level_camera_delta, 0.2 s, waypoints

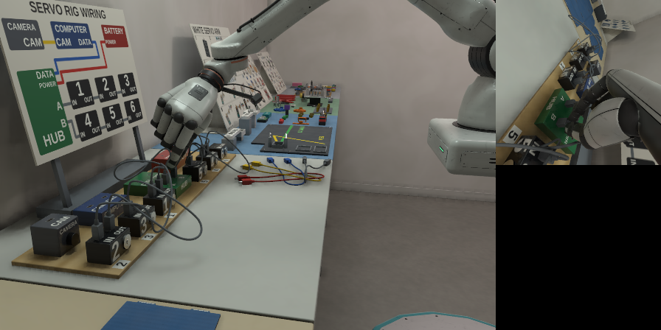R -177 266 970, -48 88 7, -21 -4 -98, 0, tips 29 59 176, 31 80 177, 8 53 98, -14 52 85, -30 52 79. Base. Camera 344, 0 28 96, 100 -1 0

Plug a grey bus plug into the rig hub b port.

R501504501501500500501t511491499i499505500m500499501r500499501l502499501 B500500500
